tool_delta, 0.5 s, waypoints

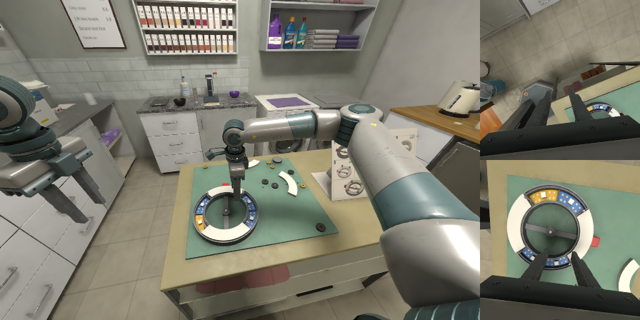R -16 486 441, 0 100 -1, -15 1 99, 58. L -369 331 245, 0 100 0, 9 0 100, 44. Base. Camera 1421, 0 60 80, 100 0 0

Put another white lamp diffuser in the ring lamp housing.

R422707514499500487500 L500500500500500500500 B500500500
